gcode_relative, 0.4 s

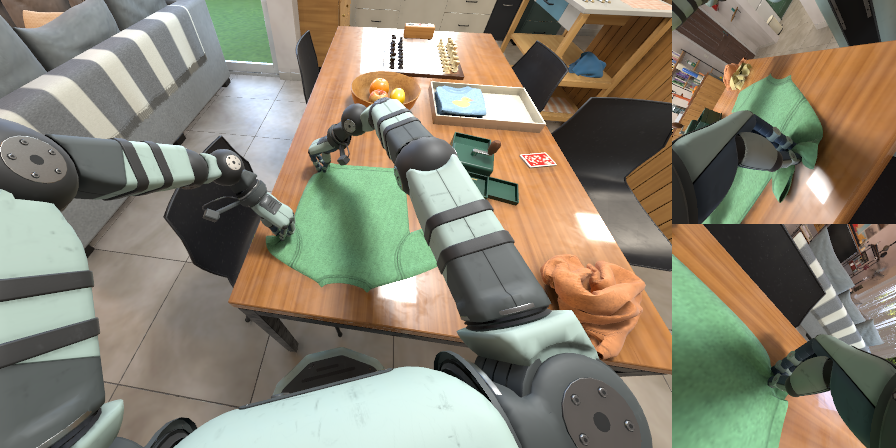R 674 -87 764, 4 -3 -100, 53 85 0, 0, tips 12 31 105, 18 42 106, 4 43 106, -11 38 102. L 459 49 764, 0 0 -100, 55 84 0, 0, tips 12 -30 106, 18 -43 106, 3 -42 106, -10 -38 102. Base. Head -12 55. Camera 123 -15 1267, 56 -12 -82, -21 -98 0

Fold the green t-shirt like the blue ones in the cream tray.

T1 G91 G1 X0.6 Y-0.4 Z2.9 A0.3 B-0.2 C0.2 S0.0
T2 G91 G1 X-0.4 Y-2.0 Z6.7 A0.0 B0.3 C0.4 S0.0
T2 M100 (thumb) 3.0 -15.8 -15.1
T2 M100 (index) -1.2 10.8 -8.0
T2 M100 (middle) 0.1 4.9 -4.3
